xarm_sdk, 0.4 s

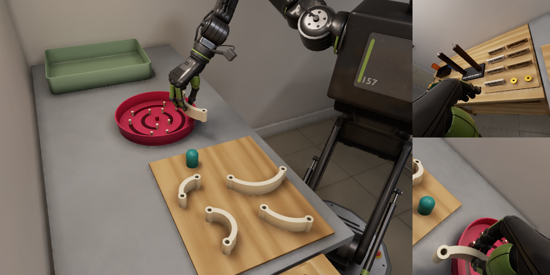R 298 -481 101, 1 0 -100, 92 -38 1, 6, tips 15 35 124, 24 56 126, 7 57 125, -10 42 56, -22 42 51. L 400 148 280, 0 1 -100, -100 0 0, 96, tips 15 12 123, 21 -106 124, 4 -106 125, -13 -107 122, -28 -104 102. Base. Camera 935 17 610, -66 -44 -62, -57 82 2
right.set_servo_cartesian([298.0, -480.8, 101.1, 179.6, -0.2, 67.6])
right.set_gripper_position(56)
right.move_thumb(15.0, 34.9, 124.3)
right.move_index(23.7, 55.7, 126.0)
right.move_middle(6.9, 56.7, 125.1)
right.move_ring(-9.6, 42.5, 56.1)
right.move_little(-21.9, 41.7, 51.1)
left.set_servo_cartesian([399.8, 148.3, 280.1, -179.8, 0.3, -90.0])
left.set_gripper_position(850)
left.move_thumb(15.0, 12.0, 123.1)
left.move_index(21.1, -105.7, 124.2)
left.move_middle(4.0, -106.2, 125.3)
left.move_ring(-12.5, -106.9, 121.6)
left.move_little(-28.2, -104.4, 102.2)
base.move(0.0, 0.0, 0.0)

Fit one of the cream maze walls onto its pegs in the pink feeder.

right.set_servo_cartesian([294.1, -516.8, 101.5, 179.7, 0.0, 49.5])
right.set_gripper_position(0)
right.move_thumb(18.0, 54.8, 117.2)
right.move_index(22.1, 45.1, 121.9)
right.move_middle(6.0, 48.0, 120.7)
right.move_ring(-9.7, 42.7, 56.0)
right.move_little(-21.5, 41.3, 51.7)
left.set_servo_cartesian([399.9, 148.3, 280.2, -179.8, 0.3, -90.0])
base.move(0.0, 0.1, 0.0)
